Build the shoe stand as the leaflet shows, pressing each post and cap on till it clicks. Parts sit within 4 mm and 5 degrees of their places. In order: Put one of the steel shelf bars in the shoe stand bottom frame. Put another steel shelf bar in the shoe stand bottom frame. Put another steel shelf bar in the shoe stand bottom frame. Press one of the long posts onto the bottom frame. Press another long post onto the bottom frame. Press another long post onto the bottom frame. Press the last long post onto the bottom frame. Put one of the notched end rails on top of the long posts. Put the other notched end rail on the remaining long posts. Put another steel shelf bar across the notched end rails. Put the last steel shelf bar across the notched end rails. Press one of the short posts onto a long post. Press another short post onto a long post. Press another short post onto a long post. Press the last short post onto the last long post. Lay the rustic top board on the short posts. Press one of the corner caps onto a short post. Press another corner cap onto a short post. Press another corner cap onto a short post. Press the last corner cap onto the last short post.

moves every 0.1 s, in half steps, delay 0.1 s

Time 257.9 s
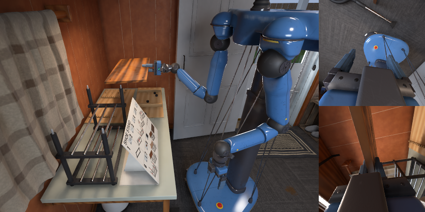C530 R465594556400497499497600499021e587638529 L573707412500600500470500596094e647629435

R476468393
R478478390
R477484388
R479492388
R480494390
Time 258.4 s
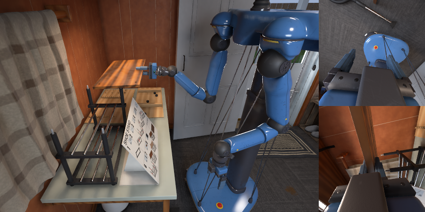C530 R458591527400497499497600499021e584638529 L573707412500600500470500596094e647629435

R480496390
R480494390
R478492390
R478492392
R477492394
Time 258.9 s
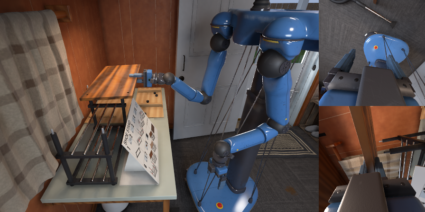C530 R452592497400497499497600499021e575637524 L573707412500600500470500596094e647629435

R477490396
R477488396
R475486397
R475484397
R474484399
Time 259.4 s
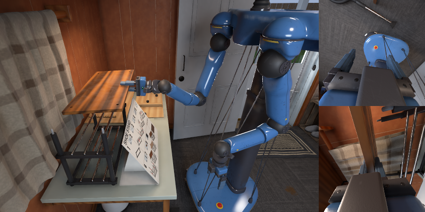C530 R445591467400497498497600499021e562633511 L573707411500600500470500596094e647629435

R476488407
R479492419
R488502449
R498512482
R502510500
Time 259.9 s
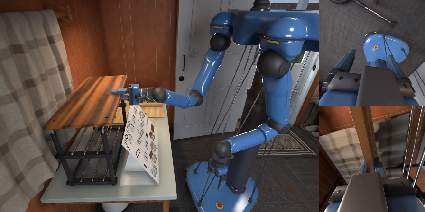C530 R439592446400496497496600499021e553625497 L573707411500600500470500596094e647629435

R501500504
R501492504
hold
R505490503500502510500
hold
